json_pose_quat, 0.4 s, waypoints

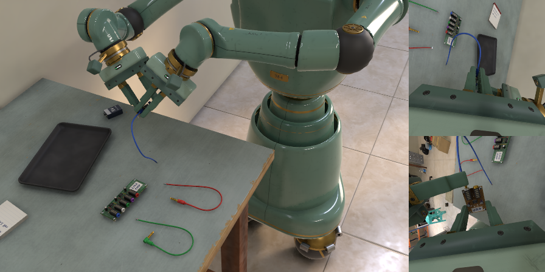R 579 -133 137, 7 63 -77, 45 -71 -54, 39. L 629 -102 167, 47 -49 -74, 6 -81 58, 7. Camera 1235 505 824, -61 -44 -66, -56 83 -5
{"right": {"position": [0.579, -0.133, 0.137], "rotation": [0.317, -0.918, -0.210, -0.109], "gripper": 0.039}, "left": {"position": [0.629, -0.102, 0.167], "rotation": [0.287, 0.926, 0.103, 0.221], "gripper": 0.007}}

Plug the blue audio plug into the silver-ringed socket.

{"right": {"position": [0.583, -0.133, 0.138], "rotation": [0.319, -0.917, -0.208, -0.119], "gripper": 0.000}, "left": {"position": [0.620, -0.106, 0.163], "rotation": [0.285, 0.929, 0.098, 0.217], "gripper": 0.000}}
